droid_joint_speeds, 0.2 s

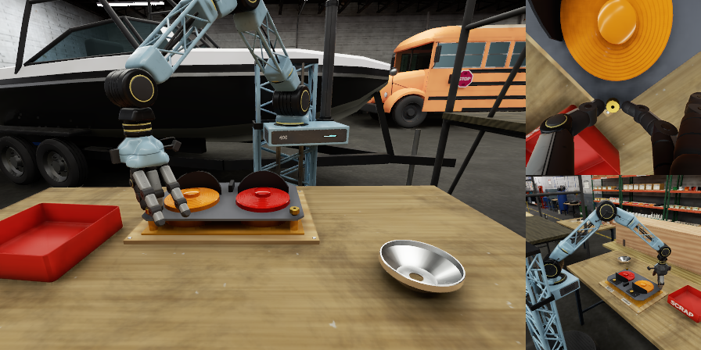R joints 39 44 -2 88 2 48 -81, 635 -482 69, 1 0 -100, 77 63 0, 28, tips 0 -27 175, 30 123 159, 0 24 178, -30 124 157. Torso joints 528. Base. Camera 1264 -262 341, -95 10 -31, 11 99 -1

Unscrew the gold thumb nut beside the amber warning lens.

[-0.29, 0.02, -0.43, -0.01, 0.38, 0.02, 1.47, 0.82, 0.000, 0.000, 0.000, 0.000, 0.000, 0.000, 0.000, 0.000, 0.000, 0.000, 0.000, 0.000, 0.000, 0.000, 0.000, 0.00]
